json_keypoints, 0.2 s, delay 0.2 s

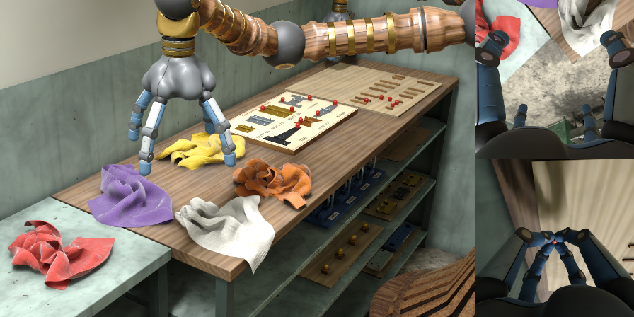R 730 -599 68, 1 0 -100, -60 80 -1, 7, tips 0 -14 178, 13 0 178, 0 13 178, -14 0 178. L 519 798 260, 0 0 -100, 0 -100 0, 195, tips 0 110 179, 110 0 179, 0 -110 179, -110 0 179. Base. Camera -95 1694 746, 43 -79 -43, -87 -49 2
{"right": {"points": [729.7, -598.8, 188.0, 738.5, -609.8, 68.0, 722.2, -588.3, 67.9], "thumb": [0.0, -13.7, 177.5], "index": [12.9, -0.1, 177.8], "middle": [-0.3, 12.8, 177.9], "ring": [-13.7, -0.4, 177.6]}, "left": {"points": [519.7, 798.3, 380.0, 519.5, 690.7, 259.9, 519.5, 906.1, 260.1], "thumb": [0.0, 109.7, 178.8], "index": [109.8, 0.0, 178.8], "middle": [0.0, -109.8, 178.8], "ring": [-109.8, 0.0, 178.8]}, "base": [0.0, 0.0, 0.000]}

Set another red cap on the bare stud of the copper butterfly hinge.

{"right": {"points": [704.6, -508.1, 200.7, 710.9, -516.2, 80.7, 698.8, -500.2, 80.7], "thumb": [0.0, 8.5, 162.8], "index": [-19.6, -0.2, 153.3], "middle": [-0.2, -19.2, 153.9], "ring": [18.9, 0.4, 154.0]}, "left": {"points": [519.7, 798.8, 379.5, 519.6, 691.1, 259.5, 519.6, 906.5, 259.5]}, "base": [-0.1, 0.0, 0.000]}
